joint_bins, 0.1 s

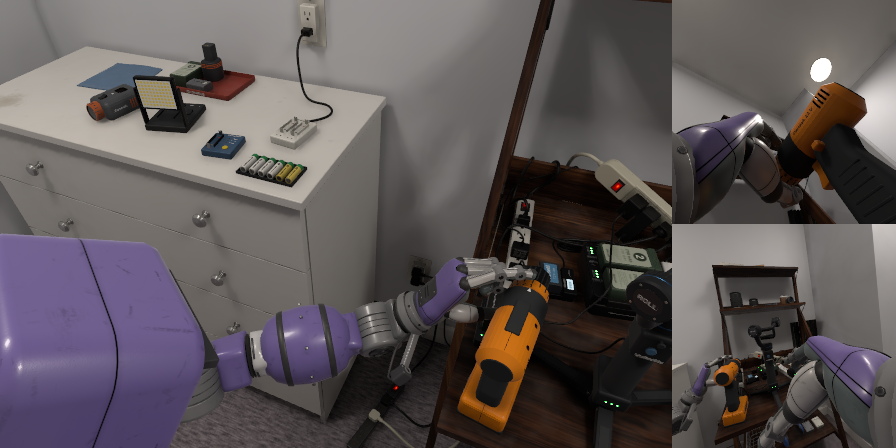R joints 15 48 109 133 101 -87 49, 310 -429 199, 71 41 -58, 69 -59 42, 96, tips 15 -12 123, 21 106 124, 4 106 125, -13 107 122. L joints 115 -13 -72 45 44 39 25, 652 -311 167, 33 -94 5, -1 -5 -100, 39, tips 15 -9 125, 15 -84 126, 6 -43 75, -10 -40 66. Torso joints 139. Camera 185 -266 654, 68 33 -66, 41 -91 -3

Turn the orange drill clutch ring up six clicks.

128 128 128 128 128 128 128 255 128 128 128 128 128 128 128 128 128 128 128 128 128 128 128 128 128 128 128 66 128 127 128 128 130 128 128 128 128 128 128 128 128
